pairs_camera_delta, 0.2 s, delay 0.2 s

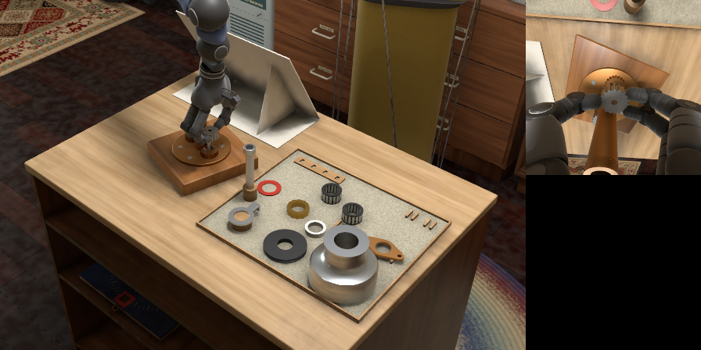R -135 -106 1836, -8 74 67, -64 48 -60, 33, tips 0 -28 158, 15 28 160, -15 26 159. Base. Camera 1175, 0 -78 -62

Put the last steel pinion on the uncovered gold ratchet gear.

position x=-2 y=+1 z=+2 rotation rx=+0.1 ry=-0.2 rz=+0.4 grip=-15 thumb thumb_x=+0 thumb_y=+9 thumb_z=-3 index index_x=+0 index_y=-8 index_z=-3 middle middle_x=+0 middle_y=-6 middle_z=-2 | base forward=+0 left=+0 turn_left=+0.0
